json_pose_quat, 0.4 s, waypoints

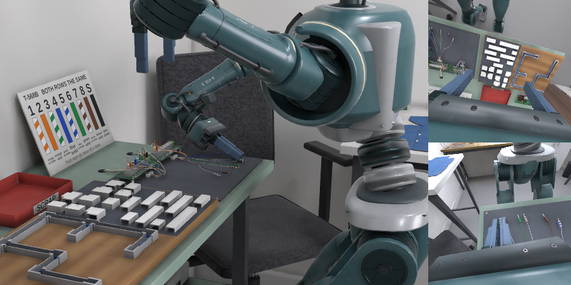R 321 -200 821, -87 9 -49, 2 99 14, 4. L 353 200 1126, 0 0 -100, 0 100 0, 110. Base. Camera -212 1418 1376, 33 -90 -29, -94 -35 1
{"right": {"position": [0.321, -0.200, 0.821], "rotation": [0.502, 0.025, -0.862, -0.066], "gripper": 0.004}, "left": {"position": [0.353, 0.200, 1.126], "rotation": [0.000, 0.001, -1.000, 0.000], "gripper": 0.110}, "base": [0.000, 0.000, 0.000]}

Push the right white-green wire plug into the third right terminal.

{"right": {"position": [0.324, -0.199, 0.827], "rotation": [0.477, 0.034, -0.877, -0.052], "gripper": 0.000}, "left": {"position": [0.354, 0.199, 1.126]}, "base": [-0.001, 0.000, 0.000]}
